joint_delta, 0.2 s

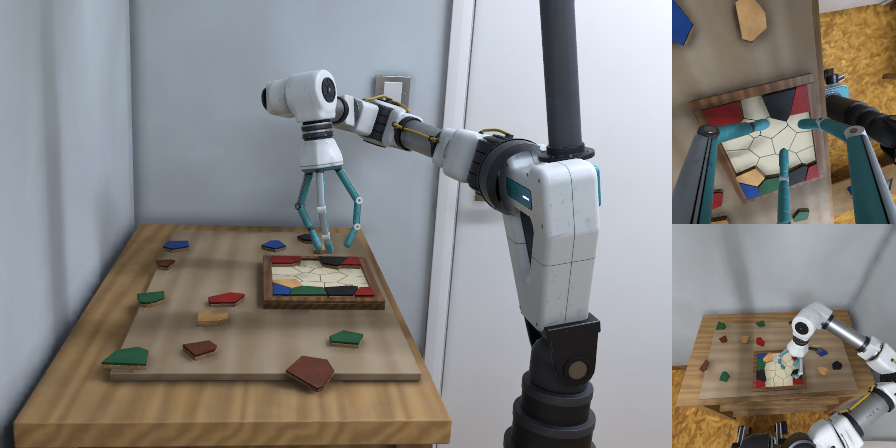R joints 113 68 -86 119 -67 100 98, 390 -217 77, -15 14 -98, -71 67 21, 50, tips 0 -32 200, 27 15 199, -27 15 199. Torso joints 212. Base. Camera 551 1154 476, -12 -96 -25, -99 11 4

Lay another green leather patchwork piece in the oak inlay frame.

R511408496520488468651503t500499500i501501500m498501500 B500500500
